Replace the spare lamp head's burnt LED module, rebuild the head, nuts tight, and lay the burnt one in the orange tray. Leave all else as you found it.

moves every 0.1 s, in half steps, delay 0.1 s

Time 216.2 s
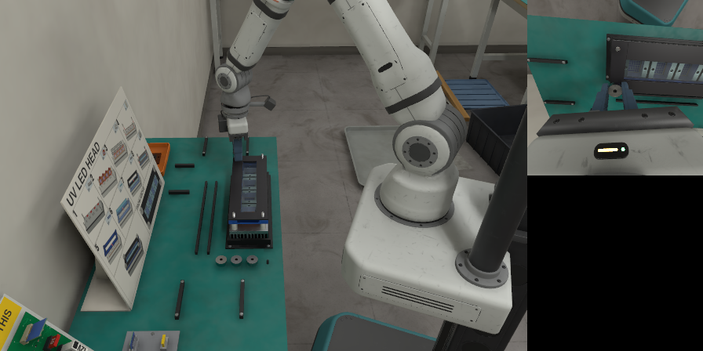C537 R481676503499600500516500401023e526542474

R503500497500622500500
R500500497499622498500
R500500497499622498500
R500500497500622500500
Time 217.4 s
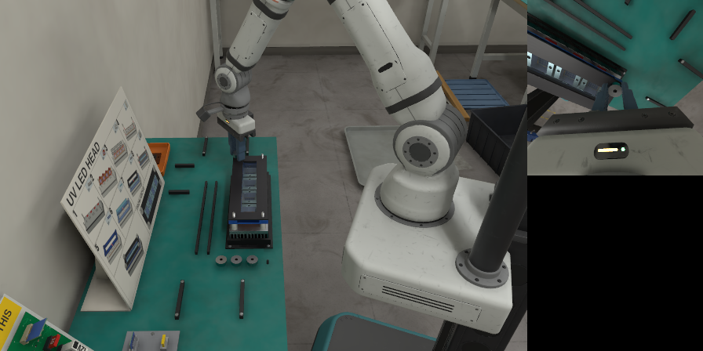C537 R481676503500600500452500588023e526542474

R499500498500550500500
R499500498500518500500
hold
hold
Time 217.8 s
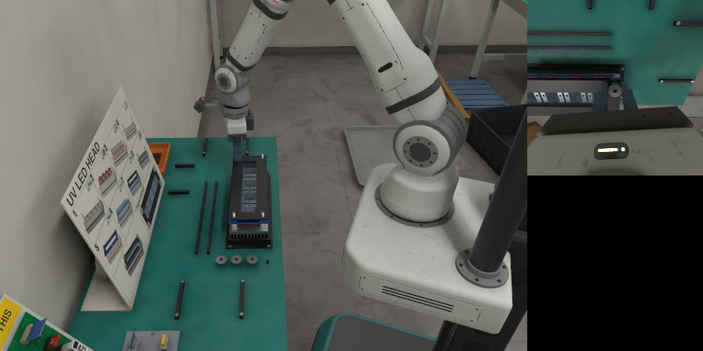C537 R481676503500600500490500600023e526542474

R500498500499484498510
R502498499499460498509
R502498499500426500500
R500498500500396500500
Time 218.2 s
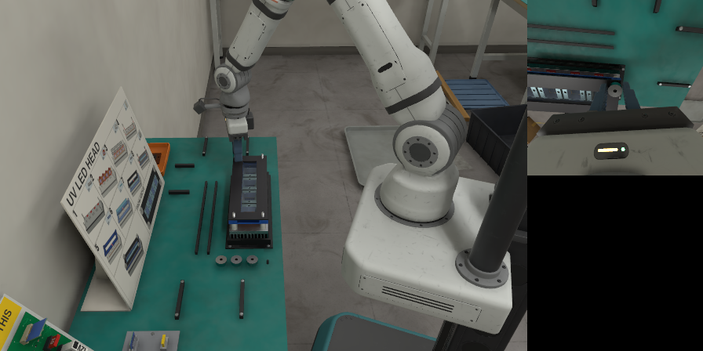C537 R481676503500600500483500599028e526542474

R500498500500380500500
R500500500498376501500
R500500500498378501500
R501500502500378500500
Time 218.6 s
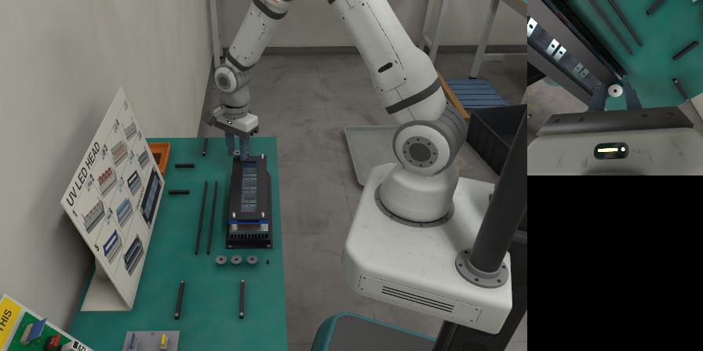C537 R481676503500600500414500550032e526542474

R500500500500378500500
R500500500500376500500
R500500500500376500500
R500500500500378500500
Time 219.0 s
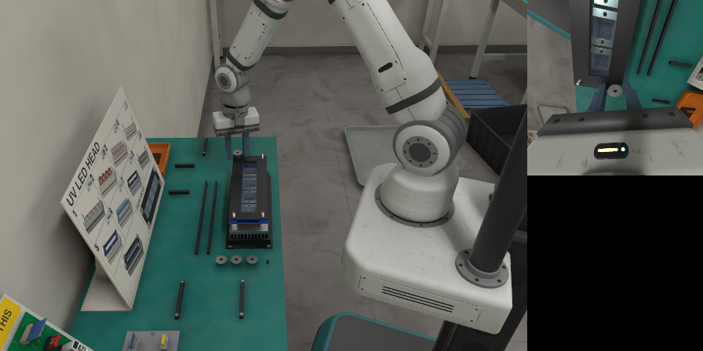C537 R481676503500600500407500464032e526542474

R500500500500378500500
R500498500500378500500
R500498500500378500500
R500500500500378500500
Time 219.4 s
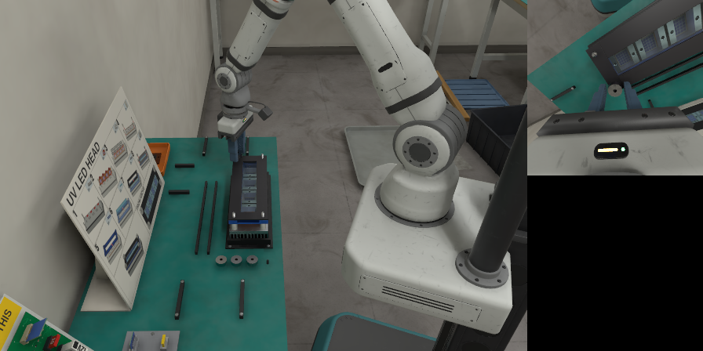C537 R481676503500600500470500405032e526542474

R502500499500376500500
R500500500500376500500
R500500500500378500500
R500500500500378500500
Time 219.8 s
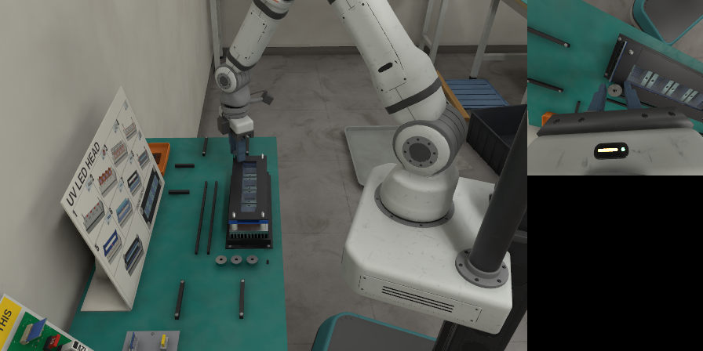C537 R481676503500600500556500417032e526542474

R500500500500378500500
R500498500500378500500
R500498500500378500500
R500500500500380500500
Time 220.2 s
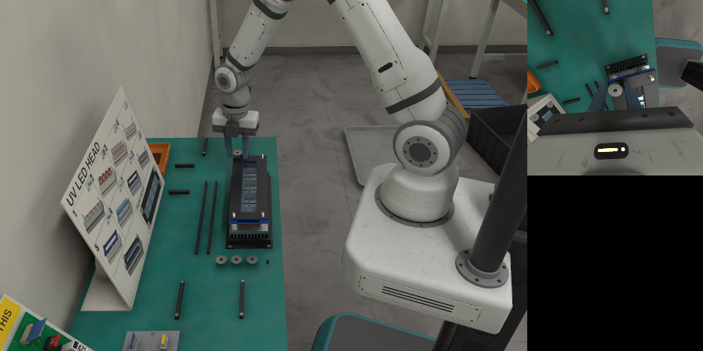C537 R481676503500600500598500480032e526542474

R502500499500392500500
R502500499500414500500
R500498500500450500500
hold
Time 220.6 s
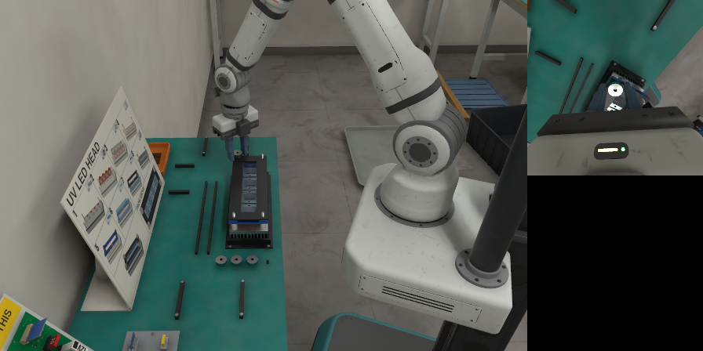C537 R481676503500600500577500563032e526542474

hold
hold
R501500502500516500468
R501500502500538500500
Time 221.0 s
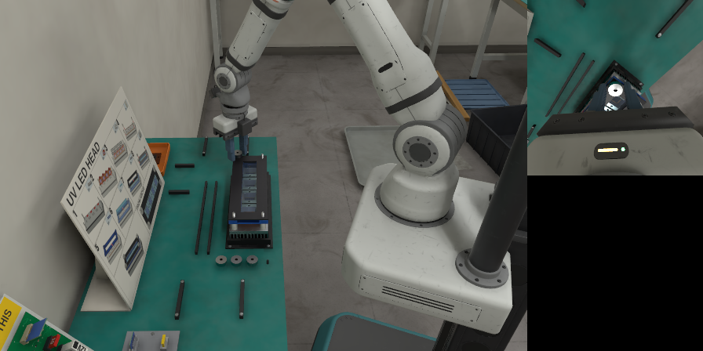C537 R481676503500600500572500569032e526542474

R500500500500574500500
R500500500500604500500
R500500500500620500500
R500500500500622500500
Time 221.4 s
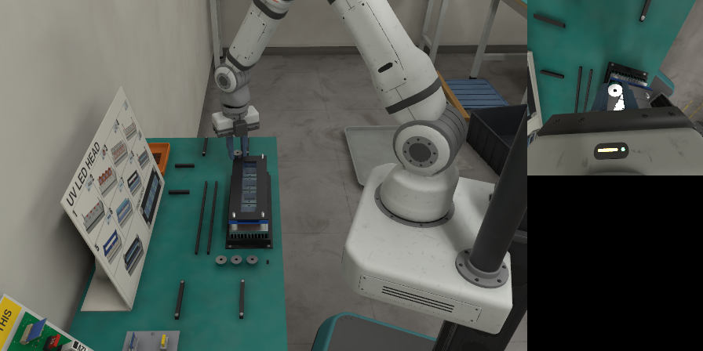C537 R481676503500600500596500527024e526542474

R500500500500622500500
R500500500500622500500
R500500500500624500500
R500500500502624499500
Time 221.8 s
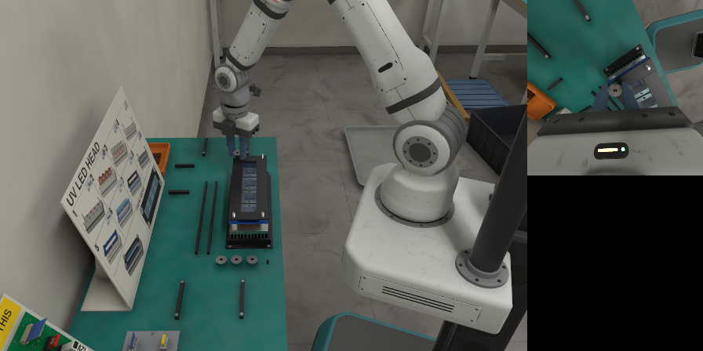C537 R481676503500600500587500451024e526542474

R500500500502622499500
R500500500500622500500
R500500500500624500500
R500500500500624500500
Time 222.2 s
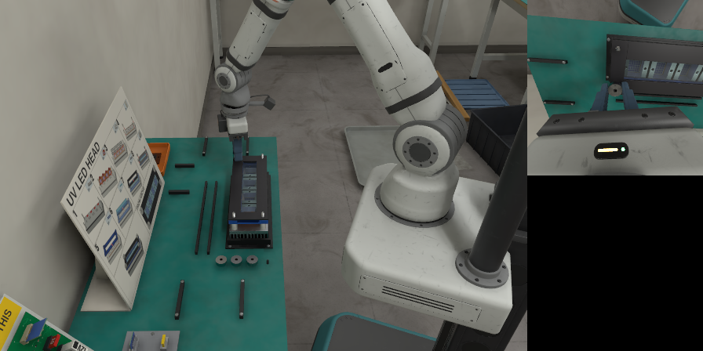C537 R481676503500600500505500400024e526542474

R500500500502622499500
R500500500502622499500
R500500500500622500500
R500500500500622500500
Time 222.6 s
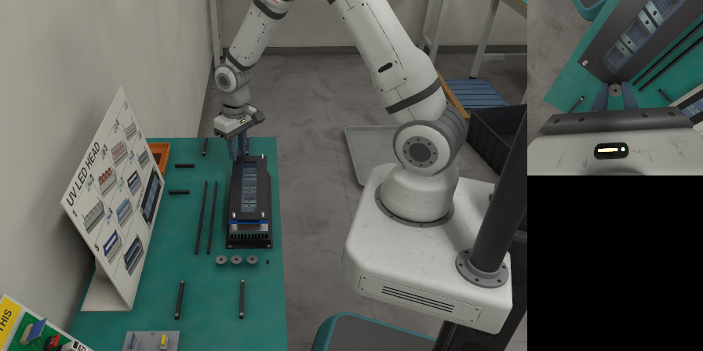C537 R481676503500600500433500426024e526542474

R500500500502624499500
R500500500502624499500
R500500500502622499500
R500500500500622500500
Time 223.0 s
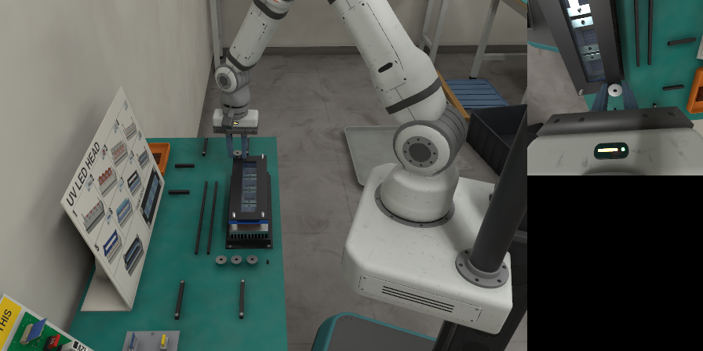C537 R481676503500600500400500507024e526542474

R500500500500624500500
R500500500500620500500
R500500500500606500500
R500500500500586500500
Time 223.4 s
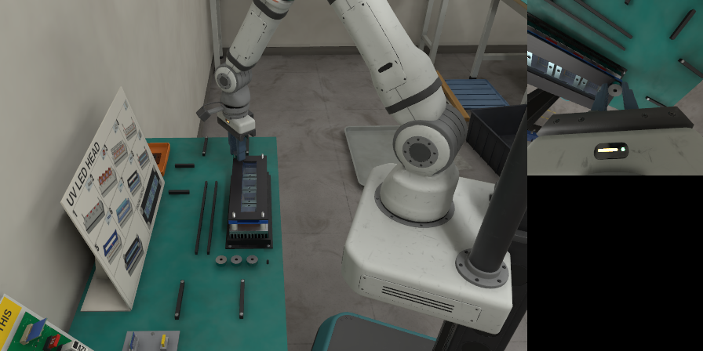C537 R481676503500600500452500587024e526542474

R500500500500550500500
R500500500500518500500
hold
hold
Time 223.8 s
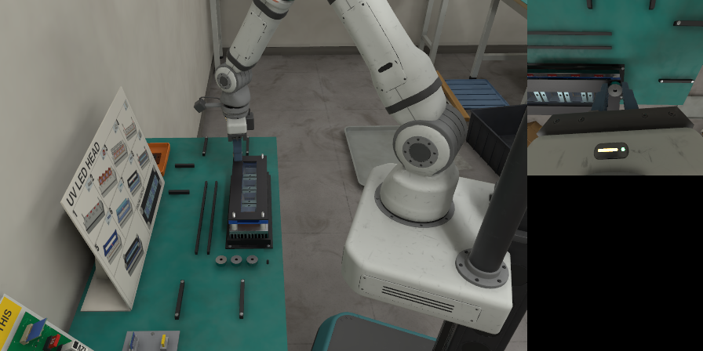C537 R481676503500600500490500600024e526542474

R500500500500484500510
R500500500500462500508
R500500500500426500500
R500500500500396500500
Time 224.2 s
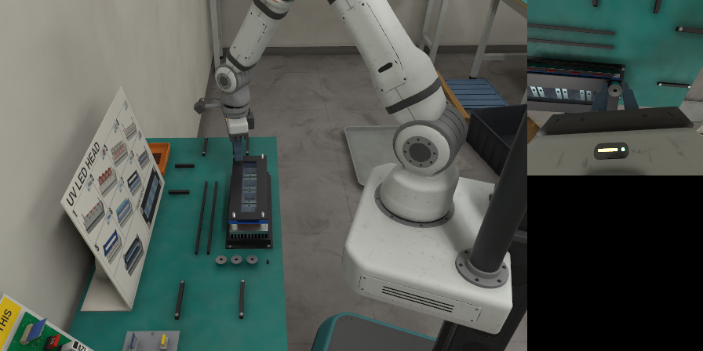C537 R481676503500600500478500598028e526542474

R502500499500380500500
R502500499500378500500
R500500500500378500500
R500500500500378500500
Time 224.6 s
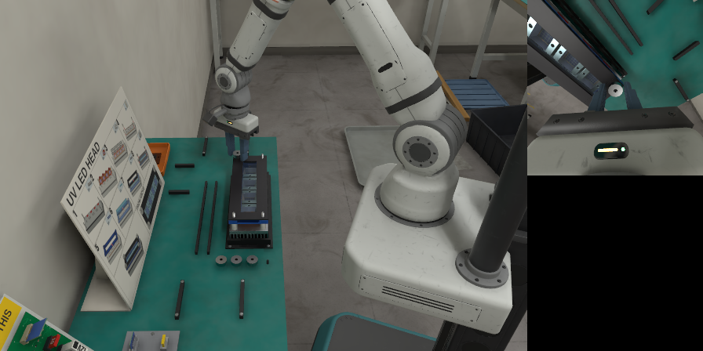C537 R482676503500600500414500551032e526542474

R500500500500376500500
R500498500499376498500
R500498500499378498500
R500500500500378500500
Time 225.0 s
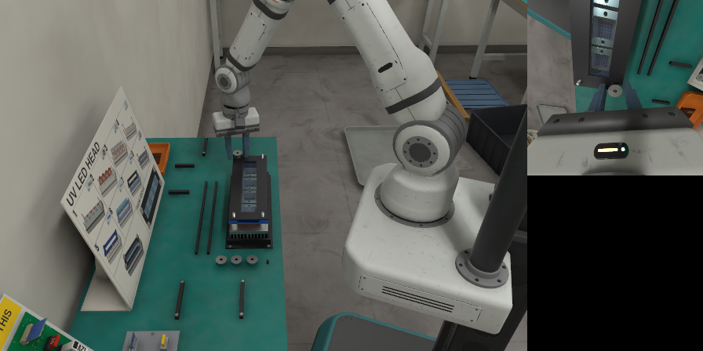C537 R481676503500600500403500474032e526542474

R500500500498378501500
R500500500500378500500
R500500500500378500500
R502500499500376500500
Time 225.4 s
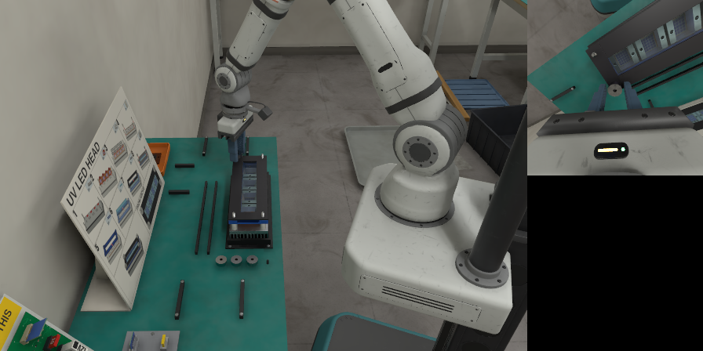C537 R481676503500600500459500409032e526542474

R500500500500376500500
R500500500500378500500
R500500500500378500500
R500498500500378500500
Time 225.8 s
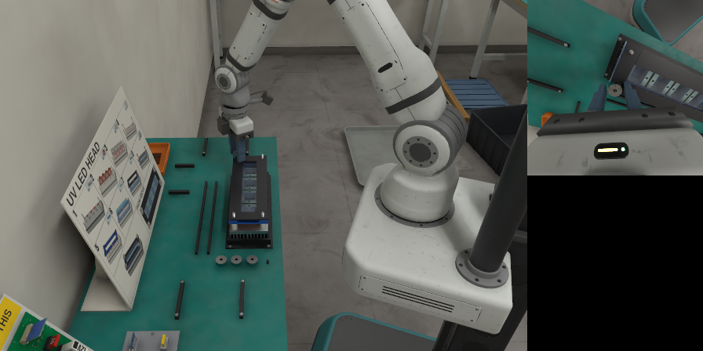C537 R481676503500600500556500417032e526542474

R500498500500378500500
R500500500500378500500
R500500500500376500500
R501500502500380500500
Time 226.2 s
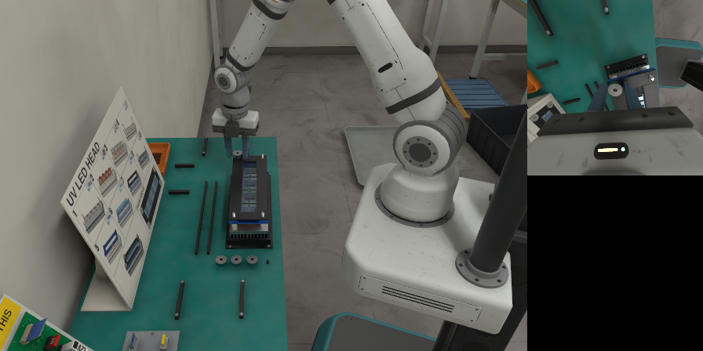C537 R481676503500600500600500491032e526542474

R500498500498394501500
R502500499498414501500
R500500500500450500500
hold
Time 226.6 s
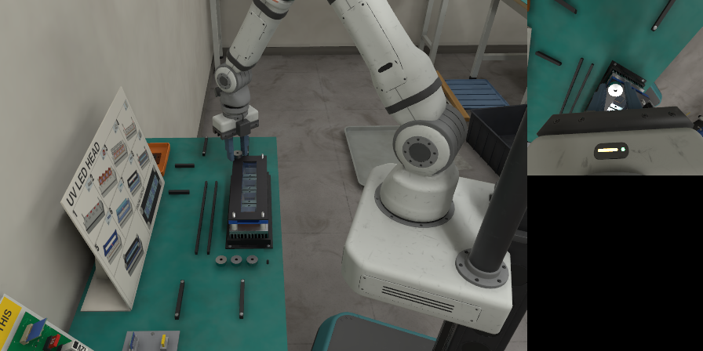C537 R481676503500600500577500563032e526542474

R500500500500496500500
hold
hold
R500498500500518500468
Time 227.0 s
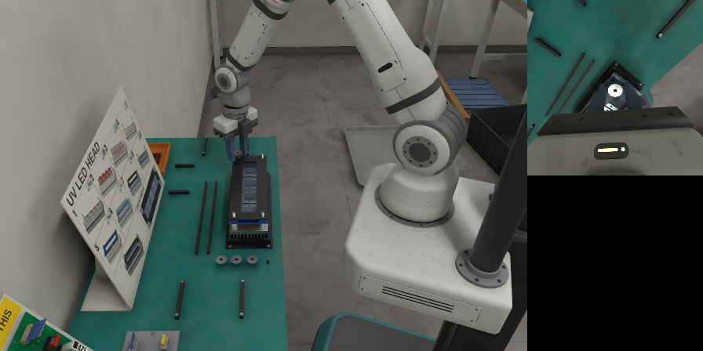C537 R481676503500600500571500570032e526542474

R500498500500540500500
R500500500500574500500
R500500500500604500500
R500500500500620500500
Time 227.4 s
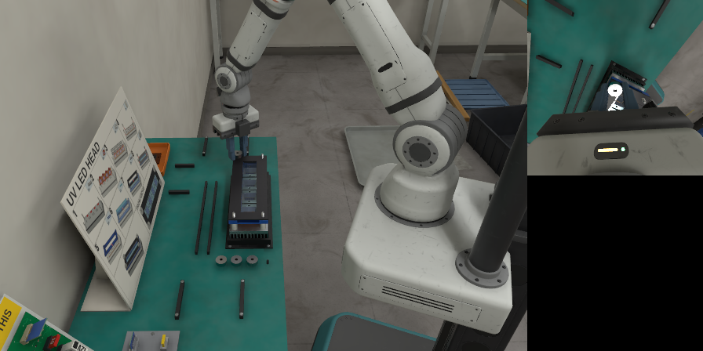C537 R481676503500600500584500554025e526542474

R500500500500622500500
R500500500500622500500
R500500500500622500500
R500500500500624500500
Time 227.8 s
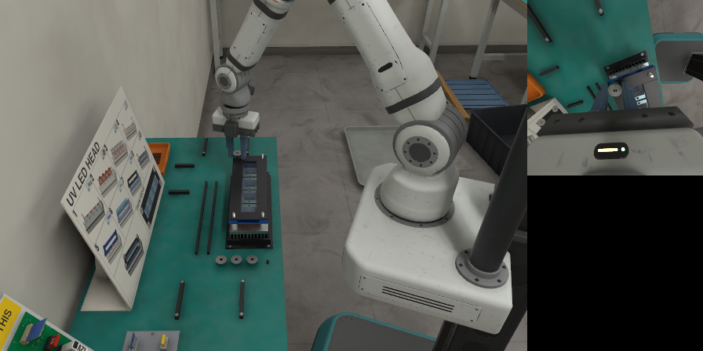C537 R481676503499600500592500461024e526542474

R500500500499624498500
R502500499499622498500
R502500499500622500500
R502500499500624500500
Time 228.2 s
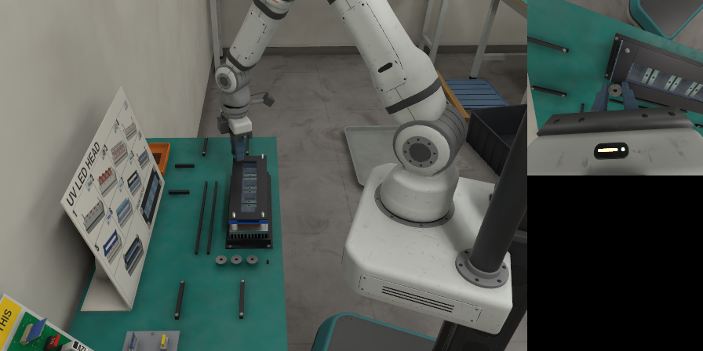C537 R481676503499600500527500404024e526542474

R502500499499624498500
R502500499499622498500
R502500499500622500500
R502500499500624500500
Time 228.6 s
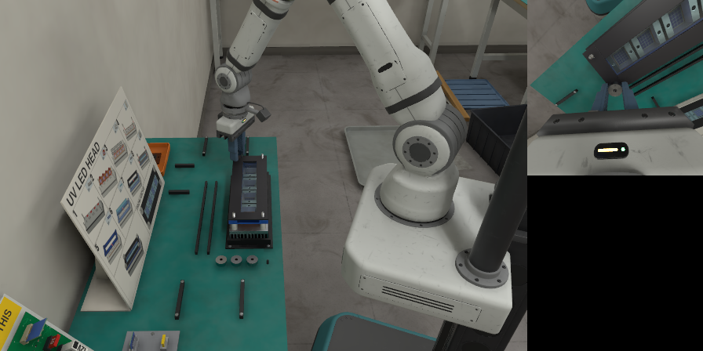C537 R481676503500600500442500419024e526542474

R502500499500624500500
R502500499499622498500
R502500499499622498500
R502500499500622500500
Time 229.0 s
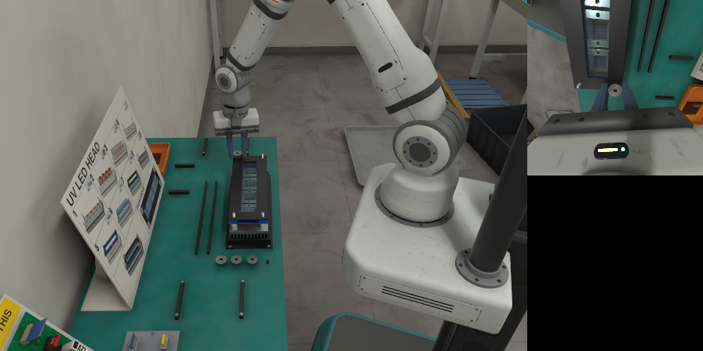C537 R481676503500600500400500495024e526542474

R502500499502622499500
R502500499502624499500
R500500500500622500500
R500500500500606500500
